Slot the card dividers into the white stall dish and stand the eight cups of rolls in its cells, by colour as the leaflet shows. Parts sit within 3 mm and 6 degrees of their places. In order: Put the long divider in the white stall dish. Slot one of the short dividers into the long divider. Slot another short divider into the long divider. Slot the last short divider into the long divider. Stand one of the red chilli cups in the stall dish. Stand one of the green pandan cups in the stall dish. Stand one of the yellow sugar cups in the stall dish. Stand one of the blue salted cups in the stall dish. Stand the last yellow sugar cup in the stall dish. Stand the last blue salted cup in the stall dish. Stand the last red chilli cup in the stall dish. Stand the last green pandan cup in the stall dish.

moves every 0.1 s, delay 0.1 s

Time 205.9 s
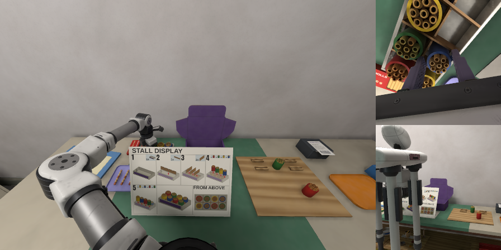C535 R444642386500600500571500430049e425568300

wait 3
R500493500
R500484500
R500469500
R501458499
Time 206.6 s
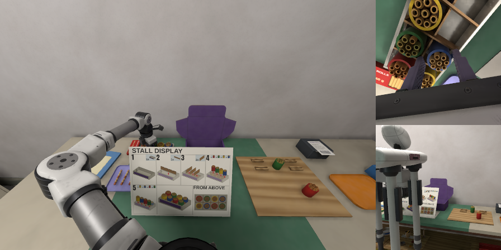C535 R444638386500600500571500430049e425565299

R503449496
R508448490
R514457483500503501500
R520470479500506501500
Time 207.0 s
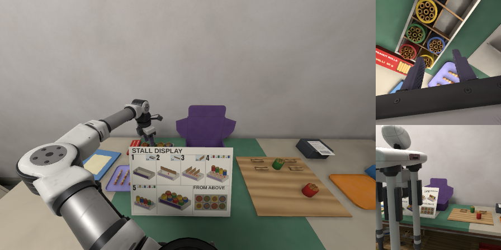C535 R446617383500600500571500430049e426553295

R520484479500507500500
R520494481500506499500
R526499480500507499500
R536500479499509500500
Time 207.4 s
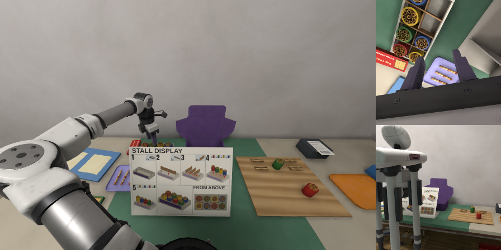C535 R455612374500600501564501423049e424549289

R546499481499511500500e502497502
R553500486500512500500
R556501491500512500500
R557500496500512500500
